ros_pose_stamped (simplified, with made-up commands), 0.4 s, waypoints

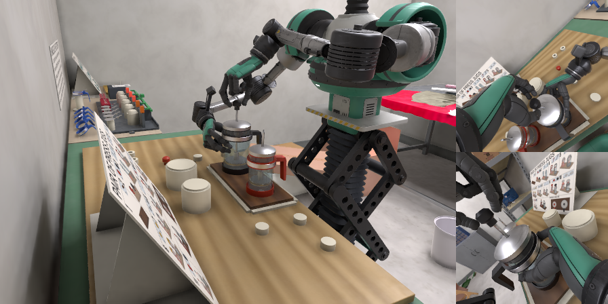R 391 -54 121, -60 73 -34, 77 64 0, 79, tips 15 0 125, 24 96 127, 6 91 126, -10 43 56, -22 41 51. L 386 -51 252, 1 -1 -100, -99 15 -1, 31, tips 15 -24 124, 24 -70 126, 6 -70 126, -10 -40 66, -21 -39 59. Base. Camera 799 831 466, -38 -85 -36, -92 40 1
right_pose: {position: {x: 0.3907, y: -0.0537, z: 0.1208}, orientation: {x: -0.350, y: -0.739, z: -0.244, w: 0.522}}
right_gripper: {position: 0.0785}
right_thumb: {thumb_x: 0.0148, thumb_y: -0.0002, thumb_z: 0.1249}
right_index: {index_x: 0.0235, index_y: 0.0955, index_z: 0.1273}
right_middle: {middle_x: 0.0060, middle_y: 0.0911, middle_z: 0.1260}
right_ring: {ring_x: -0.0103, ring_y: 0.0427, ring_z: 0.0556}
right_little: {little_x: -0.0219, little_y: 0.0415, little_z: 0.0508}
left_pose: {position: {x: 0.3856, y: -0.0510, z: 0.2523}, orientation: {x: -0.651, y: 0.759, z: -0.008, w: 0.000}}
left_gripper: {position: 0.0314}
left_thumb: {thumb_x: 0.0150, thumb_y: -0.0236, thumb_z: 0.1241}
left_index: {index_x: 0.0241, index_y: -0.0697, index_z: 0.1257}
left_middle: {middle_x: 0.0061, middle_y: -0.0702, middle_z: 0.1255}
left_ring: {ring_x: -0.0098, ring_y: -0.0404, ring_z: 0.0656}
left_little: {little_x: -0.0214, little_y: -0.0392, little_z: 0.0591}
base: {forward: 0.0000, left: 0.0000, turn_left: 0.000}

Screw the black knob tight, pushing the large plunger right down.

right_pose: {position: {x: 0.3908, y: -0.0533, z: 0.1208}, orientation: {x: -0.349, y: -0.741, z: -0.245, w: 0.519}}
right_gripper: {position: 0.0640}
right_thumb: {thumb_x: 0.0161, thumb_y: 0.0497, thumb_z: 0.1169}
right_index: {index_x: 0.0250, index_y: 0.0839, index_z: 0.1292}
right_middle: {middle_x: 0.0045, middle_y: 0.0719, middle_z: 0.1239}
right_ring: {ring_x: -0.0106, ring_y: 0.0422, ring_z: 0.0561}
right_little: {little_x: -0.0213, little_y: 0.0406, little_z: 0.0516}
left_pose: {position: {x: 0.3851, y: -0.0500, z: 0.2519}, orientation: {x: -0.653, y: 0.757, z: -0.004, w: 0.001}}
left_gripper: {position: 0.0269}
left_thumb: {thumb_x: 0.0150, thumb_y: -0.0266, thumb_z: 0.1241}
left_index: {index_x: 0.0241, index_y: -0.0648, index_z: 0.1257}
left_middle: {middle_x: 0.0061, middle_y: -0.0662, middle_z: 0.1255}
left_ring: {ring_x: -0.0098, ring_y: -0.0405, ring_z: 0.0653}
left_little: {little_x: -0.0212, little_y: -0.0392, little_z: 0.0589}
base: {forward: 0.0000, left: 0.0001, turn_left: 0.000}
